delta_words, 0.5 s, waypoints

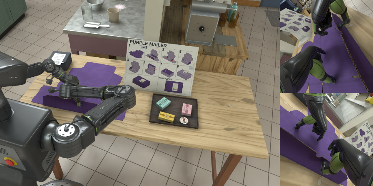R -268 997 945, 16 98 7, 22 -10 97, 27, tips 18 18 106, 16 78 107, 6 44 74, -10 40 66, -22 39 59. L -346 1037 1038, 1 100 1, -100 1 -1, 68, tips 15 10 123, 15 -102 124, 6 -44 74, -10 -40 66, -22 -39 60. Base. Camera 1051, 3 70 71, 100 -5 0

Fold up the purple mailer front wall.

R right 8 down 12 away 12 tipaway 0 open 2t498497500i499500500m500500500r500500500l500500500 L left 3 down 9 near 3 tipleft 1 close 15t501498500i503510502m500500500r500500500l500500500 B500500500
